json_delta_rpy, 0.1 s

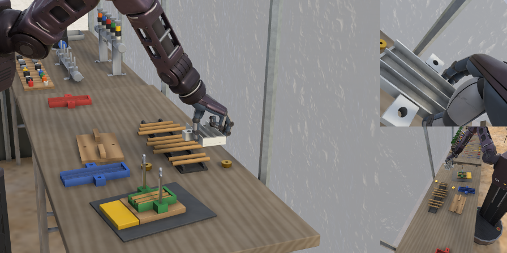R 137 -575 169, 0 0 -100, 57 -82 0, 52, tips 13 6 105, 20 71 105, 5 71 105, -8 34 48, -18 34 44. Base. Camera -1125 -852 676, 91 24 -35, 26 -97 2

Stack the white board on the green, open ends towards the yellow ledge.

{"arm": {"position": {"x": -2.9, "y": 3.3, "z": 0.1}, "rotation": {"roll": 0.0, "pitch": 0.0, "yaw": 7.1}, "grip": 0.46}}
